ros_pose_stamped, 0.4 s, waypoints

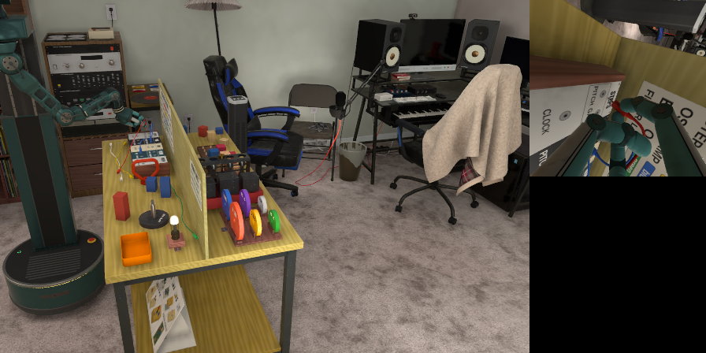R -99 561 929, -4 80 -60, 21 59 78, 20, tips 0 30 106, 11 6 151, -11 6 151. Base. Camera 2300 407 1792, -84 31 -45, 33 94 3
pose: {position: {x: -0.0991, y: 0.5612, z: 0.9294}, orientation: {x: -0.086, y: -0.889, z: -0.445, w: 0.063}}
gripper: {position: 0.0204}
thumb: {thumb_x: 0.0000, thumb_y: 0.0299, thumb_z: 0.1064}
index: {index_x: 0.0111, index_y: 0.0064, index_z: 0.1508}
middle: {middle_x: -0.0111, middle_y: 0.0064, middle_z: 0.1508}
base: {forward: 0.0000, left: 0.0000, turn_left: 0.000}

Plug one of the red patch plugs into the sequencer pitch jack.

pose: {position: {x: -0.0949, y: 0.5721, z: 0.9184}, orientation: {x: -0.020, y: -0.878, z: -0.477, w: 0.035}}
gripper: {position: 0.0055}
index: {index_x: -0.0013, index_y: -0.0012, index_z: 0.1432}
middle: {middle_x: 0.0009, middle_y: -0.0010, middle_z: 0.1431}
